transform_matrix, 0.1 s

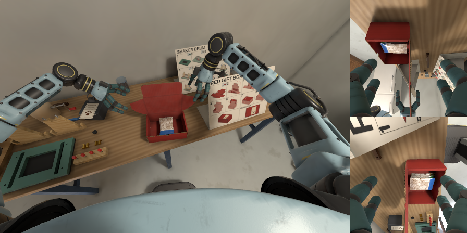R 541 -144 242, -2 25 -97, -100 -5 1, 97, tips 19 -56 131, 19 57 131, -19 56 131, -19 -56 131. L 525 208 222, 3 -68 -73, 100 5 0, 98, tips 18 57 131, 19 -57 131, -19 -57 131, -19 57 131. Base. Head -5 56. Camera 126 -5 651, 55 -5 -83, -9 -100 0
right matrix: 0.046 -0.999 -0.021 0.541 -0.966 -0.050 0.253 -0.144 -0.254 0.008 -0.967 0.242; gripper: 0.097; thumb: 0.019 -0.056 0.131; index: 0.019 0.057 0.131; middle: -0.019 0.056 0.131; ring: -0.019 -0.056 0.131
left matrix: -0.034 0.999 0.033 0.525 0.730 0.048 -0.682 0.208 -0.683 0.001 -0.730 0.222; gripper: 0.098; thumb: 0.018 0.057 0.131; index: 0.019 -0.057 0.131; middle: -0.019 -0.057 0.131; ring: -0.019 0.057 0.131
base: 0.000 0.000 0.000
head: -0.087 0.978

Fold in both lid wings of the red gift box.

right matrix: 0.057 -0.998 -0.013 0.543 -0.966 -0.058 0.252 -0.140 -0.252 -0.002 -0.968 0.239; gripper: 0.096; middle: -0.019 0.057 0.131
left matrix: -0.034 0.999 0.033 0.525 0.729 0.047 -0.683 0.208 -0.684 0.001 -0.730 0.222; thumb: 0.019 0.057 0.131
